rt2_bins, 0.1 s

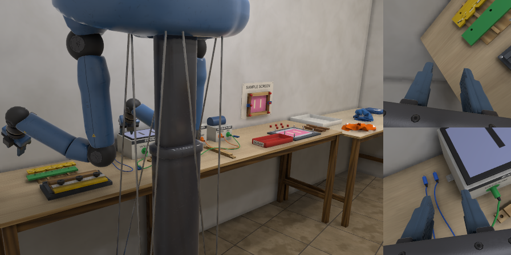R 519 -119 975, 68 -15 -71, -22 -97 -1, 42. L 425 405 1000, 72 0 -69, -59 -53 -61, 42. Base. Camera -936 561 1371, 77 -59 -23, -60 -80 1

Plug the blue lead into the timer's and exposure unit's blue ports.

0 148 130 119 128 128 120 141 134 118 128 158 130 100 141 128 128 128
